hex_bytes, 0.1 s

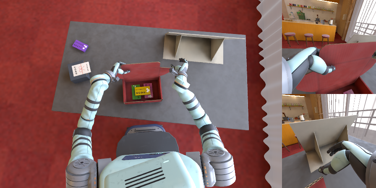R 196 939 391, -40 67 63, 84 0 53, 48, tips 13 9 104, 18 70 105, 3 70 105. L -86 882 330, 76 65 8, 13 -3 -99, 4, tips 13 -30 104, 17 -46 105, 3 -46 105. Base. Camera 1886, -2 98 21, 100 2 0

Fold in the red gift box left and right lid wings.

80080080080080080066B800800800800800800800800800805809802800800800FFF8017F27FF800826802800817802800800800
